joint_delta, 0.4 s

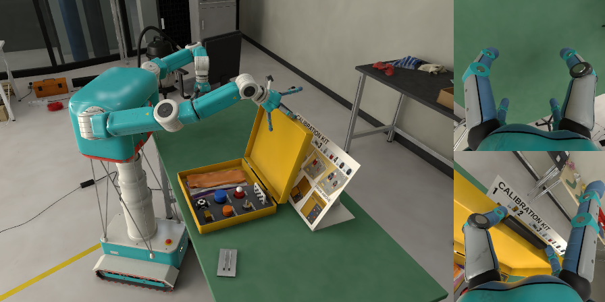R joints 100 22 -37 27 69 -60 80, 765 -87 354, 68 43 -59, 53 -85 0, 89, tips 0 -52 123, 94 0 111, 0 50 124, -95 0 110. L joints 73 79 -51 134 -74 89 -62, 331 251 172, 0 -11 -99, -71 -70 8, 119, tips 0 66 123, 66 0 123, 0 -66 123, -66 0 123. Torso joints 381. Base. Camera 779 -1273 952, -17 81 -56, 98 20 -1

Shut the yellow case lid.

R501500500499500500499501t500502500i503500498m500500500r499500499 L500500500500500500500499t500500500i499500500m500500500r501500500 B500500500
